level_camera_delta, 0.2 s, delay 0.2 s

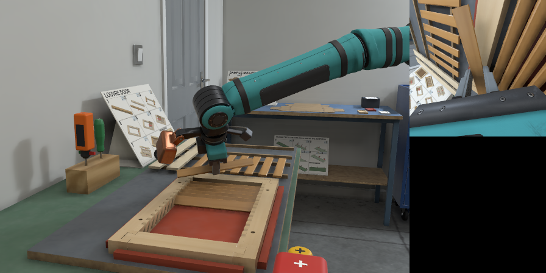R 28 301 1070, 4 81 58, 18 57 -80, 25. Camera 387, 0 20 98, 100 0 0

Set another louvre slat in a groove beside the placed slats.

R496502379516532509475
